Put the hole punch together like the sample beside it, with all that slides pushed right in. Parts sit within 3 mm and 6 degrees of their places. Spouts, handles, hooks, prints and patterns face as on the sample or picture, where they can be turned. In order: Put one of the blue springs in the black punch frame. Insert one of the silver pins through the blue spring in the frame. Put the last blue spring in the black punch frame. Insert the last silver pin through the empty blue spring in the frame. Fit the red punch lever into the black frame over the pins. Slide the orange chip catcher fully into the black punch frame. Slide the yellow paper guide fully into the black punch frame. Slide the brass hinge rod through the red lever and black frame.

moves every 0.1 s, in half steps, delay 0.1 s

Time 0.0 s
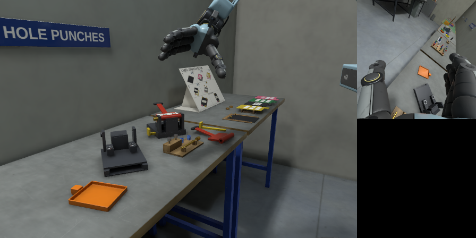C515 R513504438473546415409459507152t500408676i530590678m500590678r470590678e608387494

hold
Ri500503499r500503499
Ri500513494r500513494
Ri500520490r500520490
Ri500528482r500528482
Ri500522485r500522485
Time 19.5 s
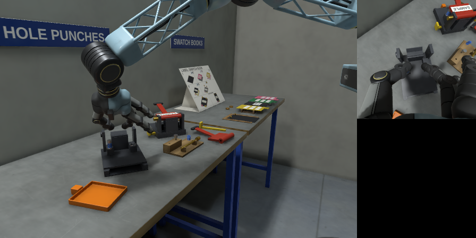C515 R453556455493579561599499514024t500475676i530617663m500523678r470615665e554441446

R585498564486506497500i500506495r500507494
R584506568488506497500
R584514566488506497500
R585518564488506499500r500501499
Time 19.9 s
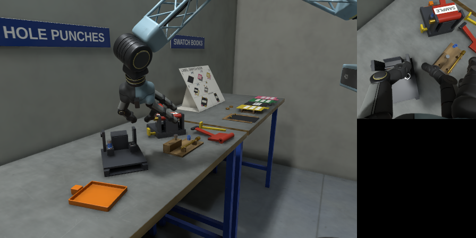C515 R474557470495585553600499510025t500475676i530624657m500523678r470624657e562425459

R583522564488506499500
R583526564486506497500e532468565
R581530564486506497500e532474565
R581532564488506499500e531476559
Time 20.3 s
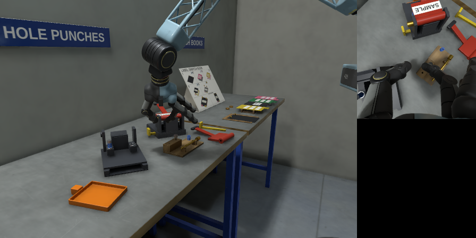C515 R492562484498589545600500506025t500475676i530624657m500523678r470624657e569417471

R581534562488506499500
R579536559488506499500
R569542555490506499500
R556544545492504499500
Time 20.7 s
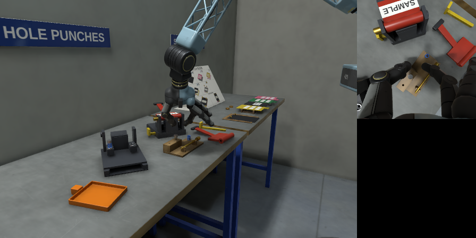C515 R507569495499592539600500502025t500475676i530624657m500523678r470624657e574413482

R533544529494502499500
R512538517
R503524506
hold
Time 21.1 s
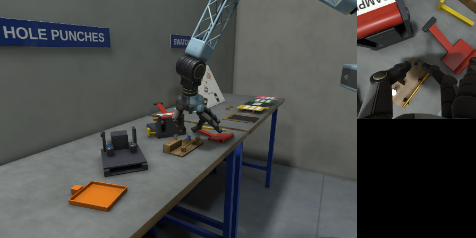C515 R513578500500593536600500501025t500475676i530624657m500523678r470624657e573417485

hold
hold
hold
hold
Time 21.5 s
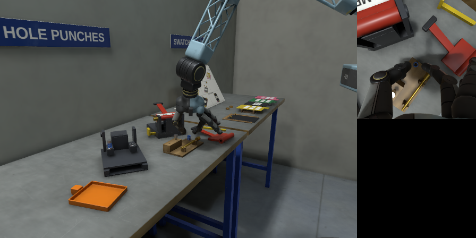C515 R513578500500593536600500501025t500475676i530624657m500523678r470624657e573417485

hold
R498508502496498500500
R498518502492496499500
R500522504492498501500
R500520502t500502500m500498500
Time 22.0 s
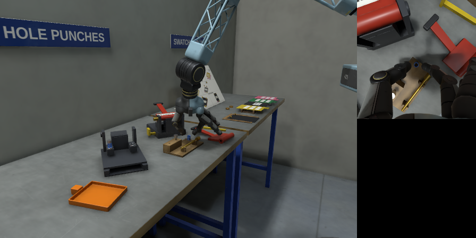C515 R512581500499595532600500502025t500475676i530624657m500523678r470624657e573419489

R500516502t500505500m500495500
R500514502m500495500
R500508502t500505500m500495500
Rt500505500m500494500
